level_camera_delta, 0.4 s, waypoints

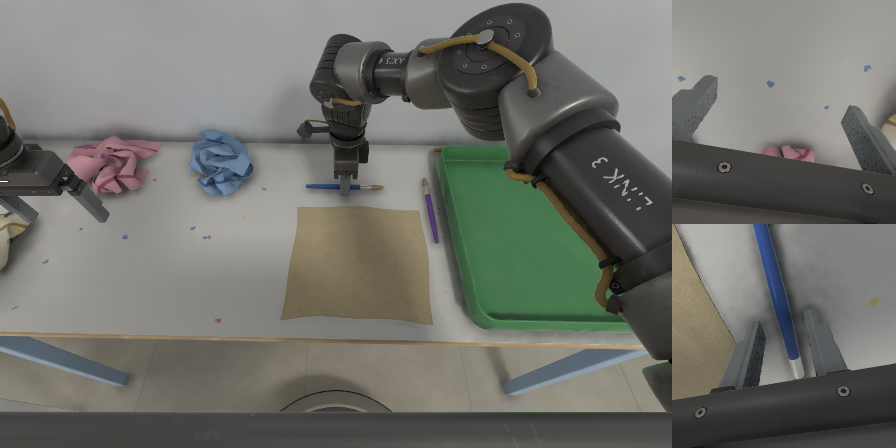R 20 549 497, 0 100 0, 2 0 100, 36. L -450 431 323, 0 100 0, -100 0 0, 110. Base. Head 0 55. Camera 568, 0 82 57, 100 0 0

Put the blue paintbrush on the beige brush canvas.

R500511501500500500500 L500500500 B500500500
